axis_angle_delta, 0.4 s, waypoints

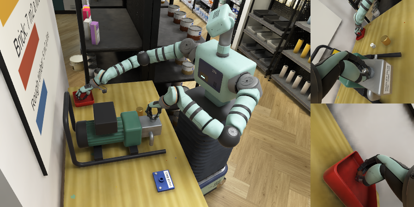R 706 -457 20, 27 -20 -94, 95 -6 29, 13, tips 13 29 104, 20 54 105, 5 55 105. L 481 28 166, 7 4 -100, -54 84 0, 14, tips 12 -25 105, 20 -52 105, 5 -52 105. Base. Camera 982 738 963, -45 -63 -63, -85 53 7

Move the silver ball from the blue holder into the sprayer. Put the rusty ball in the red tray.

right position: 0.0 0.0 0.2; rotation: -0.18 -0.09 0.98 0.5; gripper: 1.9; thumb: 0.0 -0.3 0.0; index: 0.0 0.3 0.0; middle: 0.0 0.3 0.0
left position: 0.0 0.0 0.0; rotation: 0.15 -0.15 -0.98 0.5; gripper: 2.8; thumb: 0.0 0.7 -0.1; index: 0.0 -1.0 0.0; middle: 0.0 -0.8 0.0
base: 0.0 -0.1 0.0
